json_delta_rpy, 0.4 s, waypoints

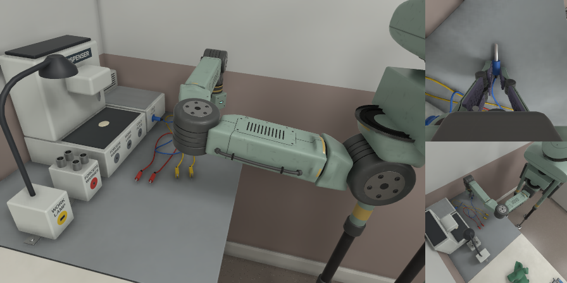R 574 -400 19, 0 0 -100, -76 65 0, 14. Base. Camera 528 458 503, 3 -85 -53, -99 -8 8

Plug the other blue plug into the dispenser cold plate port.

{"arm": {"position": {"x": 12.4, "y": 10.3, "z": 58.1}, "rotation": {"roll": -5.9, "pitch": -11.8, "yaw": -12.5}, "grip": 0.00}, "base": {"forward": -0.1, "left": 0.0, "turn_left": 0.0}}
